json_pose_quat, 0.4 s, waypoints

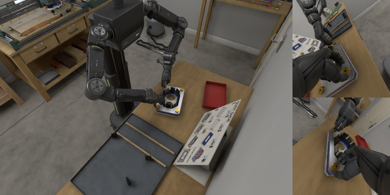R 428 -149 924, 0 -3 -100, 21 98 -3, 30, tips 13 18 104, 20 60 105, 5 62 106, -9 34 53, -19 33 47. L 359 33 924, 0 2 -100, -37 93 2, 30, tips 13 -18 104, 20 -60 105, 5 -61 106, -9 -33 52, -18 -32 47. Base. Camera 823 -736 1873, -41 48 -78, 80 59 -5
{"right": {"position": [0.428, -0.149, 0.924], "rotation": [0.001, 0.107, 0.994, -0.015], "gripper": 0.030, "thumb": [0.013, 0.018, 0.104], "index": [0.020, 0.060, 0.105], "middle": [0.005, 0.062, 0.106], "ring": [-0.009, 0.034, 0.053], "little": [-0.019, 0.033, 0.047]}, "left": {"position": [0.359, 0.033, 0.924], "rotation": [0.004, -0.187, 0.982, 0.009], "gripper": 0.030, "thumb": [0.013, -0.018, 0.104], "index": [0.020, -0.060, 0.105], "middle": [0.005, -0.061, 0.106], "ring": [-0.009, -0.033, 0.052], "little": [-0.018, -0.032, 0.047]}, "base": [0.000, 0.000, 0.000]}

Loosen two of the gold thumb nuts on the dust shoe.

{"right": {"position": [0.427, -0.145, 0.924], "rotation": [0.000, 0.570, 0.821, -0.001], "middle": [0.006, 0.062, 0.105], "ring": [-0.009, 0.034, 0.055], "little": [-0.017, 0.033, 0.049]}, "left": {"position": [0.363, 0.036, 0.924], "rotation": [0.004, 0.303, 0.953, 0.005], "gripper": 0.031, "thumb": [0.013, -0.017, 0.104], "index": [0.020, -0.061, 0.105], "middle": [0.005, -0.062, 0.106], "ring": [-0.009, -0.033, 0.054], "little": [-0.018, -0.033, 0.050]}}
